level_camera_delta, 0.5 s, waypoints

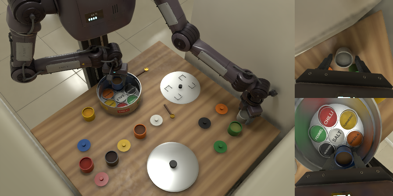R -147 1103 820, -1 100 0, -100 -1 7, 55. L 444 1120 644, -1 100 0, 19 0 -98, 72. Base. Camera 2016, 0 84 55, 100 0 0

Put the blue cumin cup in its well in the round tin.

R500515500500500500510 L499503500500500500460
